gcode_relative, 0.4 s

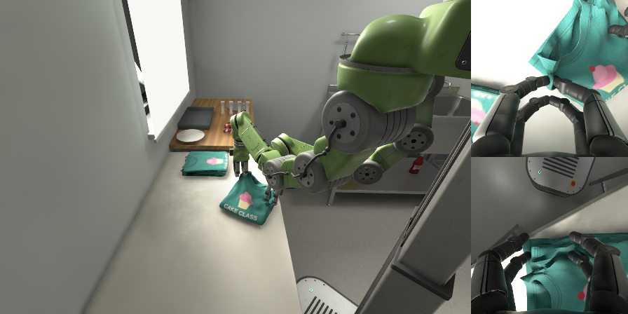R 391 -41 22, -2 8 -100, -28 96 9, 63, tips 18 -40 146, 18 39 147, -18 40 147, -18 -40 147. L 555 11 89, 0 0 -100, -80 60 0, 0, tips 18 9 144, 18 -7 142, -18 -5 142, -18 5 142. Base. Camera -17 640 711, 59 -61 -53, -72 -70 1

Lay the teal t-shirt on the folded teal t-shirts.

T1 G91 G1 X0.0 Y0.0 Z0.0 A0.0 B0.0 C0.0 S63.5
T1 M100 (middle) 0.0 -0.6 -1.2
T2 G91 G1 X10.0 Y-3.2 Z-16.4
